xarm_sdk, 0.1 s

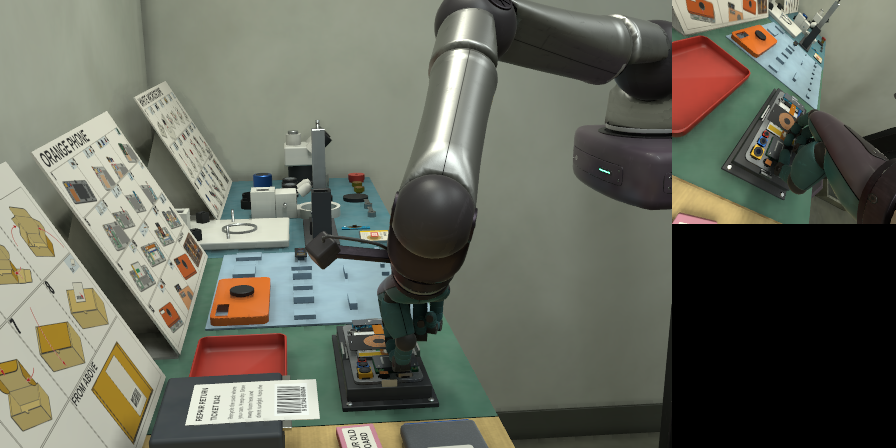R 484 339 26, 1 -3 -100, 1 -100 3, 0, tips 18 38 103, 19 60 104, 6 43 71, -10 40 63, -21 39 57. Base. Camera 589 1148 406, -5 -97 -25, -100 6 -2
arm.set_servo_cartesian([483.5, 338.7, 25.7, 178.1, -0.6, 0.7])
arm.set_gripper_position(0)
arm.move_thumb(17.6, 37.8, 102.6)
arm.move_index(18.7, 59.6, 104.2)
arm.move_middle(6.3, 43.4, 70.8)
arm.move_ring(-9.8, 39.9, 63.3)
arm.move_little(-20.9, 39.2, 57.1)
base.move(0.0, 0.0, 0.0)

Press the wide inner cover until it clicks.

arm.set_servo_cartesian([483.2, 339.8, 24.7, 178.3, -0.1, 0.9])
arm.move_thumb(18.1, 39.0, 103.4)
arm.move_index(19.2, 56.4, 105.0)
arm.move_middle(6.3, 43.4, 68.6)
arm.move_ring(-9.9, 40.0, 61.0)
arm.move_little(-20.4, 39.7, 56.0)
base.move(0.1, 0.1, 0.0)
